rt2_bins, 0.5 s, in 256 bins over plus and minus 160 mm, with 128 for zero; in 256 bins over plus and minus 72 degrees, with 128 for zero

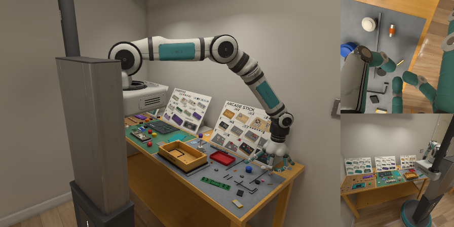R 548 -426 921, 0 0 -100, -75 -66 0, 18, tips 0 -17 133, 110 -36 132, 10 14 132, -10 14 132, -110 -36 132. Base. Camera -382 -659 1465, 68 66 -31, 70 -72 1

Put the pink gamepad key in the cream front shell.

0 123 134 128 128 128 196 225 128 128 128 128 128 128 128 128 128 128 128 128 128 128 128 128 128 128
